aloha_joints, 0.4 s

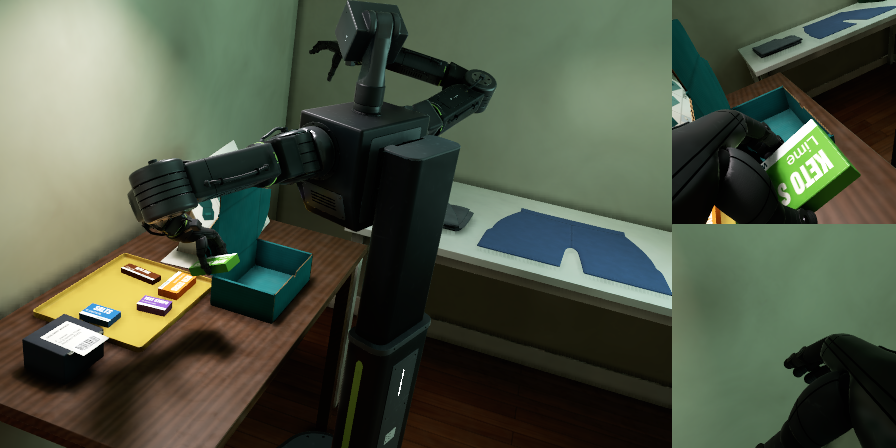R joints 40 106 -19 127 59 -38 56, 489 -370 561, 64 0 -77, 77 0 64, 81, tips 13 -10 103, 18 89 104, 3 90 105, -11 90 102, -24 88 86. L joints 60 93 -96 129 123 -49 -58, 237 244 193, -38 -18 -91, -29 96 -7, 50, tips 13 -8 104, 18 -70 105, 3 -71 105, -11 -70 102, -24 -70 91. Torso joints 819. Base. Camera -734 1162 913, 53 -75 -40, -77 -62 13
[1.046, 1.620, -1.674, 2.247, 2.142, -0.851, -1.011, 0.62, 0.013, -0.008, 0.104, 0.018, -0.070, 0.105, 0.003, -0.071, 0.105, -0.011, -0.070, 0.102, -0.024, -0.070, 0.091, 0.691, 1.855, -0.327, 2.221, 1.025, -0.664, 0.976, 1.00, 0.013, -0.010, 0.103, 0.018, 0.089, 0.104, 0.003, 0.090, 0.105, -0.011, 0.090, 0.102, -0.024, 0.088, 0.086, 0.819, 0.000, 0.000, 0.000]

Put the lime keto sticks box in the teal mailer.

[1.124, 1.324, -1.776, 2.461, 1.633, -0.669, -0.373, 0.44, 0.012, -0.024, 0.102, 0.018, -0.062, 0.105, 0.003, -0.067, 0.104, -0.011, -0.068, 0.102, -0.022, -0.067, 0.092, 0.690, 1.854, -0.324, 2.220, 1.028, -0.665, 0.973, 1.00, 0.013, -0.010, 0.103, 0.018, 0.089, 0.104, 0.003, 0.090, 0.105, -0.011, 0.090, 0.102, -0.024, 0.088, 0.086, 0.819, 0.000, 0.000, 0.000]
